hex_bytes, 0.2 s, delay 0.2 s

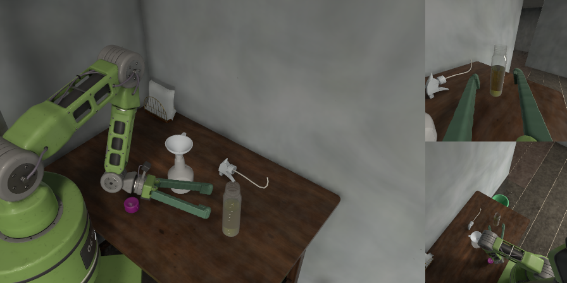R -21 1026 877, 97 22 -11, -6 -22 -97, 111. Camera 1170, 0 66 76, 100 0 0

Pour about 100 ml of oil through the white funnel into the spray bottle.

7E482785781F7EA91034F
